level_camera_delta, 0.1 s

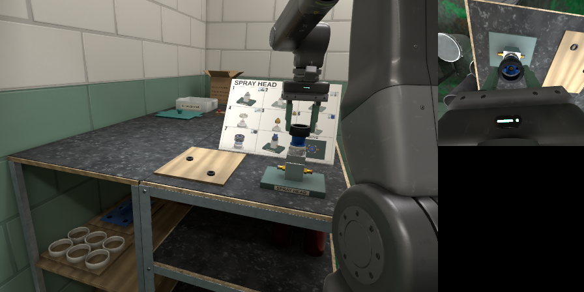R 224 159 707, 0 100 0, -99 0 12, 52. Base. Camera 1237, 1 30 96, 100 -3 0

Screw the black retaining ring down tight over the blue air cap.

R500506500500500500492 B500500500
